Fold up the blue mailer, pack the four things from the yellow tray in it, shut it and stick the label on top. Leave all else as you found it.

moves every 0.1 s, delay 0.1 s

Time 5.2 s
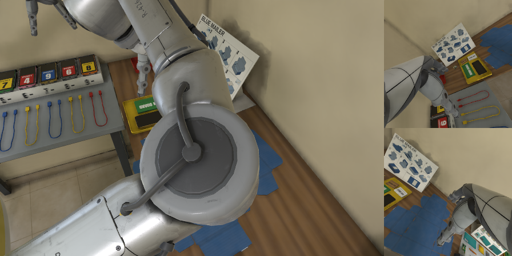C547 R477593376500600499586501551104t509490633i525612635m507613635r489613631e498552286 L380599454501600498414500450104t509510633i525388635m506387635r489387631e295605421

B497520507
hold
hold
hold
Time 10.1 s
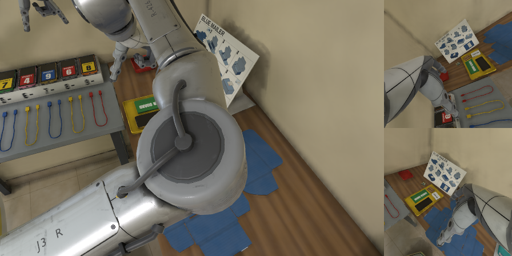C547 R456592387461592510565520573074t509490633i517612634m506547581r490543572e499555286 L375599457501600499414500448074t509510633i517388634m506453581r489457571e290605424

R475473510518491527500e510512484
R480463511521494529500e510513483
R486455512523497532500e511516482
R494450513523502537500e511520484
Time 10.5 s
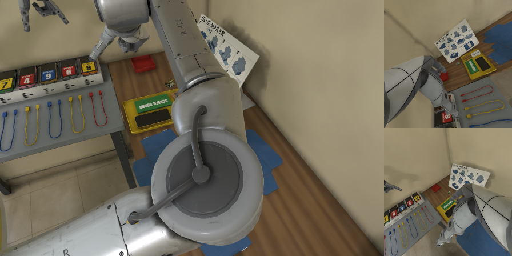C547 R446576393428564527549520585074t509490633i517612634m506547581r490543572e503559279 L375599457501600499414500448074t509510633i517388634m506453581r489457571e290605424

R503454514518509547500e511529489
R512466518509516562500e511544496
R526487524498520579500e510561502
R543514529488523593500e507572505
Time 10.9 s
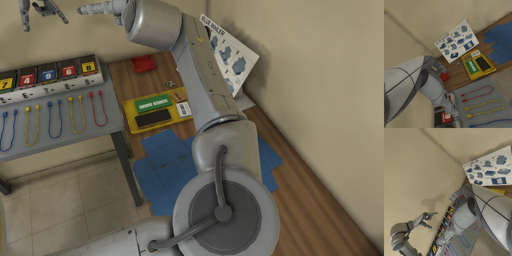C547 R450558403414487549538548579074t509490633i517612634m506547581r490543572e507575276 L375599457501600499414500448074t509510633i517388634m506453581r489457571e290605424

R561546531481526600500
R570582526475529602500
R568618516471532600500e491578499
R555646501468534595500e487573497
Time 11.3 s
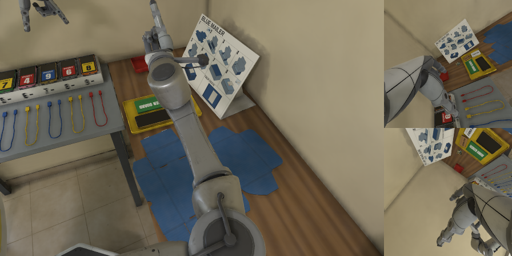C547 R483588416509446584462576553074t509490633i517612634m506547581r490543572e506605277 L375599457501600499414500448074t509510633i517388634m506453581r489457571e290605424

R537657484466534586500e487558493
R524643466467534575500e492535488
R520616454469532563500e500512484
R524583448473530553500e506496481
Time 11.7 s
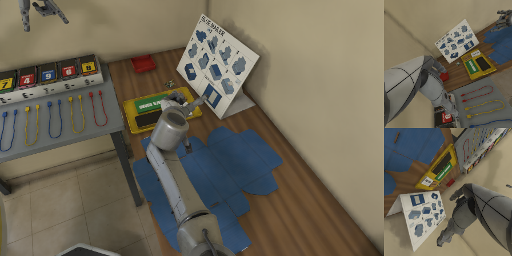C547 R498651403565533568424531557074t509490633i517612634m506547581r490543572e503623271 L375599457501600499414500448074t509510633i517388634m506453581r489457571e290605424

R527554448478529544500
R526532451482526537500e507490479
R522518455485522532500e505493479
R516509458488519528500e504494479
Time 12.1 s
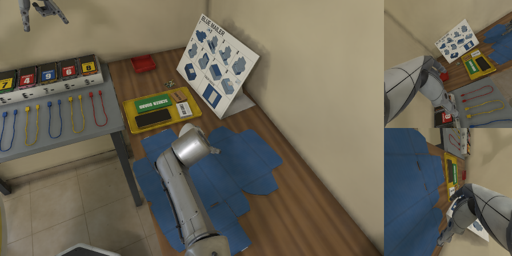C547 R508671381550581530439509579074t509490633i517612634m506547581r490543572e505621260 L375599457501600499414500448074t509510633i517388634m506453581r489457571e290605424

R510504462490517525500e504493481
R506500465491514523500e503494483
R502497469492511521500e502496485
R499495473493509519500e501497486
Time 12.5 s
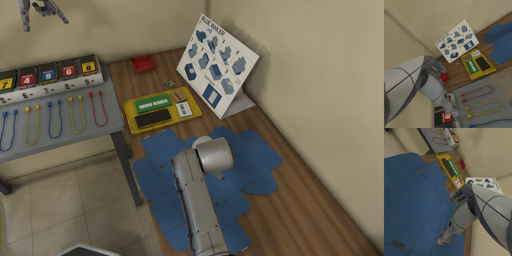C547 R509672366524597511455501589074t509490633i517612634m506547581r490543572e507619251 L375599457501600499414500448074t509510633i517388634m506453581r489457571e290605424

R497495478494507516500
R496494482495505513500
R497494486497504511500
R497495489498503508500
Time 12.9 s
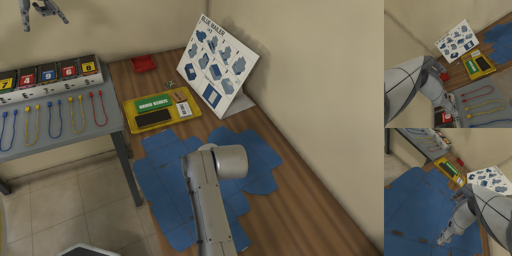C547 R506671357504600502463499593074t509490633i517612634m506547581r490543572e507617247 L375599457501600499414500448074t509510633i517388634m506453581r489457571e290605424

R499497493499502505500
R499498496
hold
hold
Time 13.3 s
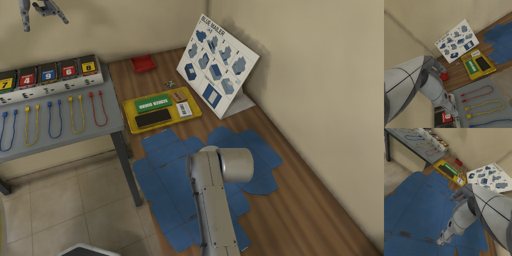C547 R506670356500600501465499594074t509490633i517612634m506547581r490543572e507617245 L375599457501600499414500448074t509510633i517388634m506453581r489457571e290605424

hold
hold
hold
R499498498
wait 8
L500500499
L501503500500499500500
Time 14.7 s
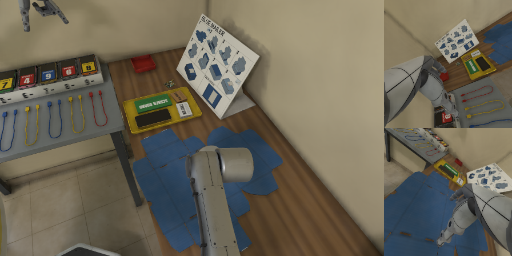C547 R506670356500600501465499594074t509490633i517612634m506547581r490543572e507617245 L375599457501600499414500448074t509510633i517388634m506453581r489457571e290605424

L502509502499498501500e502505501
L503516504499497501500e505510502
R500500499 L505522505498495501500e506514502
L508527506498495501500e507516502
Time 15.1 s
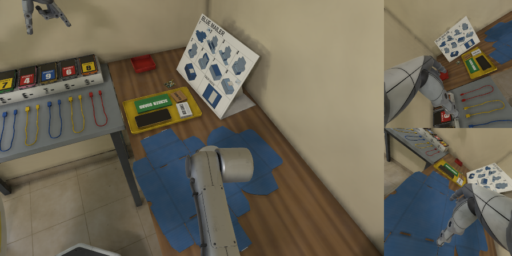C547 R506670355500600501465499594074t509490633i517612634m506547581r490543572e507617245 L377604459500600497416498446074t509510633i517388634m506453581r489457571e291609424

L510533506498494502500e509520502
L513539504498494502500e512524502
L518544502498494502500e515528502
L523547499499495502500e518530502
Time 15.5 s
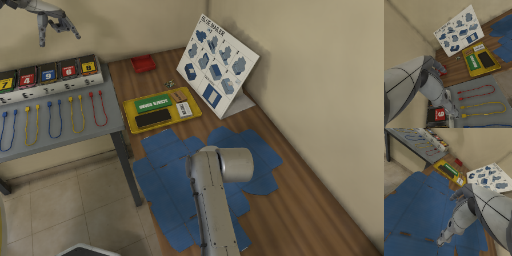C547 R506670356500600501465499594074t509490633i517612634m506547581r490543572e507617245 L382619462498600493421494439074t509510633i517388634m506453581r489457571e296619425

L527550495499495503500e521531502
L532552489499496503500e524533501
L538552483500498502500e528535500
L544550476e532536500
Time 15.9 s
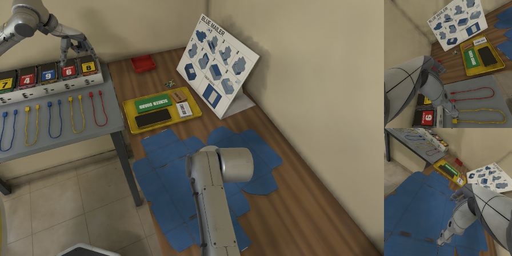C547 R506670356500600501465499594074t509490633i517612634m506547581r490543572e507617245 L394641460493599490426488434074t509510633i517388634m506453581r489457571e305632425

L549547469502501500500e535535499
L552544461503503499500e538533498
L555539454504504498500
L556533447504506497500
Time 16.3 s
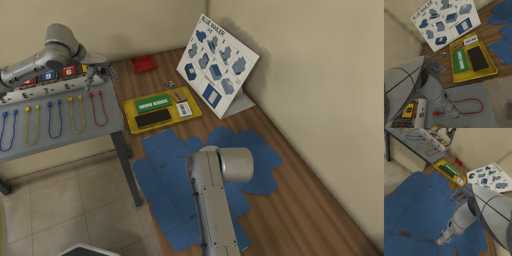C547 R506670356500600501465499594074t509490633i517612634m506547581r490543572e507617245 L415661446492599493424489435074t509510633i517388634m506453581r489457571e321646425

L556525440505508495500e545527494
L555520434505509494500e545523493
L551513430505510492500e545520492
L546507428504511491500e544518492
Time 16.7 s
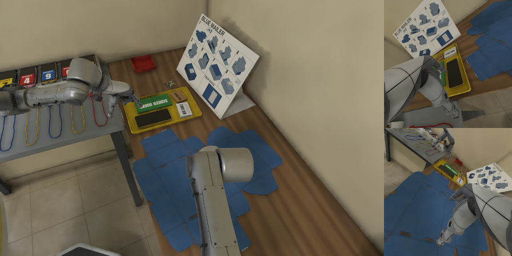C547 R506670356500600501465499594074t509490633i517612634m506547581r490543572e507616245 L438672421498600500417499444074t509510633i517388634m506453581r489457571e340656422

L540503427504512490500e542515491
L534498427504512490500e540511491
L527495429503512490500e538508491
L520493433502512490500e534506491
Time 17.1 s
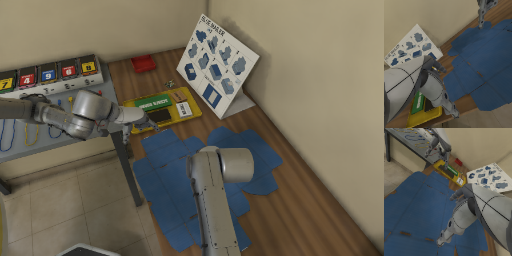C547 R506670355500600501465499594074t509490633i517612634m506547581r490543572e507617245 L454673395510599506411512456074t509510633i517388634m506453581r489457571e353660419

L515492438501511490500e531504492
L510491444501511491500e528502493
L506491450501510492500e524501494
L502492458500508493500e520500495
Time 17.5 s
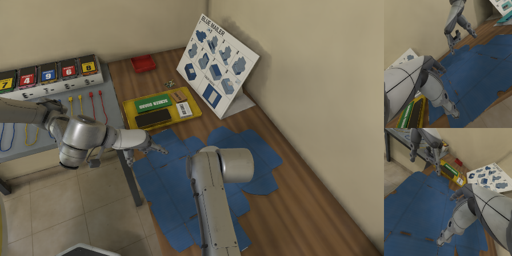C547 R506670355500600501465498594074t509490633i517612634m506547581r490543572e507617245 L461670366526596507407527473074t509510633i517388634m506453581r489457571e370663415

L500493467500507495500e515499496
L499495475500506496500e511499497
L499496484499504497500e507499499
L499498492e503499500
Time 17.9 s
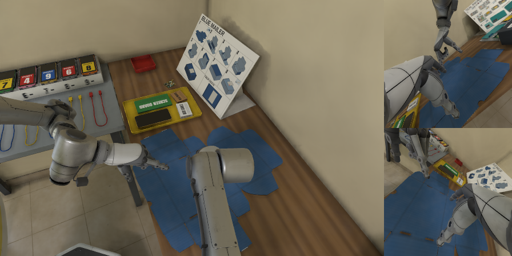C547 R506670355500600502465498594074t509490633i517612634m506547581r490543572e507616245 L462667354533594506408534481074t509510633i517388634m506453581r489457571e374663413

hold
hold
hold
hold
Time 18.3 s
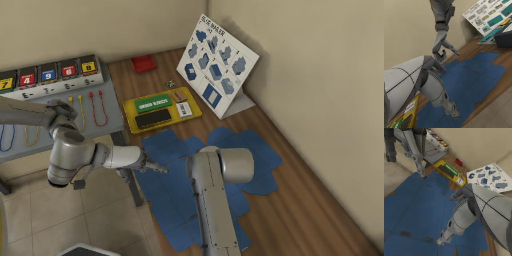C547 R506670355500600502465498594074t509490633i517612634m506547581r490543572e507617245 L462667352534594504408534482074t509510633i517388634m506453581r489457571e375663413

hold
hold
L498498500
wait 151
R499510499t501505501i500491502 L502508492t501495501i500508501
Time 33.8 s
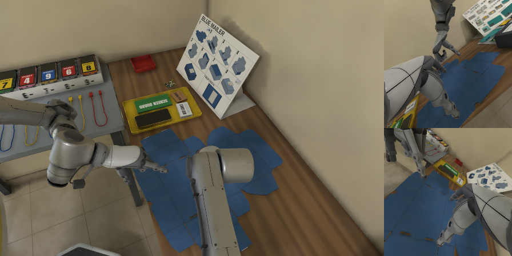C547 R506670355500600502465498594074t509490633i517612634m506547581r490543572e507617245 L462667352534594504408534482074t509510633i517388634m506453581r489457571e375663413

R499522499t501509501i499487502 L505517485t501491501i499512501
R498528499t502511500i500486501 L507523481501500500500t502489501i500513501
R499528500t502510500i500488498 L507523481t502490500i500511499
R497528500t502509499i500490495 L507523481t502491499i500510496e504509486
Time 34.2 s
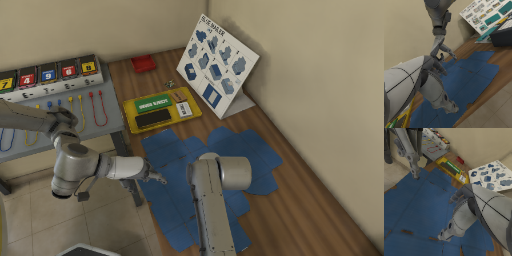C547 R506681355499600501465498594054t511502634i517596635m506547581r490543572e505623246 L465675345534594505408534483054t511498634i517403635m506453581r489457571e376668406

R497527500t502510496i500490492 L507523481t502491496i500510492e505508487
R497526499499499499500t503510492i500491490 L507524481t502490493i499510490e504508486
R497524499t503510490i500496495 L508523481t502490490i500509492e504509485
R498515500t502509492i500496496 L507522481t502490492i500504496e504508485
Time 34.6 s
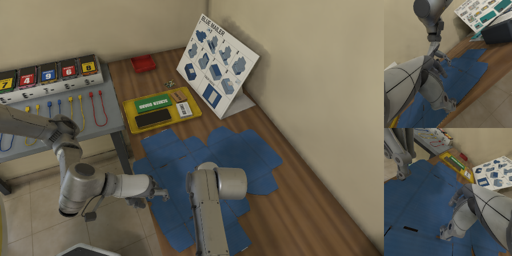C547 R505692355500600501464499593034t513515626i517584625m506547581r490543572e503628247 L468686337534594505408534483034t513485627i516417625m506453581r489457571e378671400

R499506499t501503496i500497499 L506520483t501497496i501502499
Rt500501499 L503512489t500499498i500501500
L500504496t500500499
Rt500502500 Lt501498499
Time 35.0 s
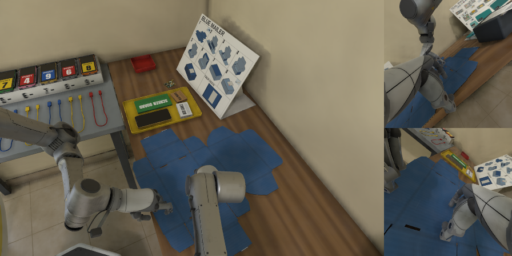C547 R505694355500600501464499593030t514518623i517581624m506547581r490543572e503629247 L470691332534594505408535483029t514482622i517419624m506453581r489457571e379674395

R499500500t499499502i500499500 Lt499500502i500502500
R499507500t500503501i501495499m500500498r500500499 Lt500495501i501506499m500500498r500499498
R499515500t500500499i500500499m500499500 Lt500498500i500499500m500500499r500499500
R499519500t500501499i500499499 Lt500497498i500502499r500500499
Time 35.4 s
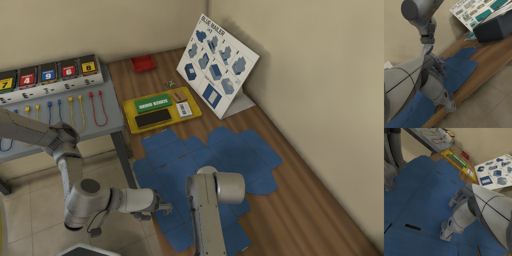C547 R505697355500600501464499593026t515520623i517578623m506547580r490543571e502631248 L470691333534594505408535483024t515478623i517423623m506453579r489456570e379674395

R499520500t500501499i499503500m500500501 Lt500501499i499497501m500500501r500500501
R499520499i499503502r500500501 Li500498500
Rt500503502i500500502m500500499 Lr500500501
R499518498500500501500t500507502i500496501m500500497r500500498 Li500499500
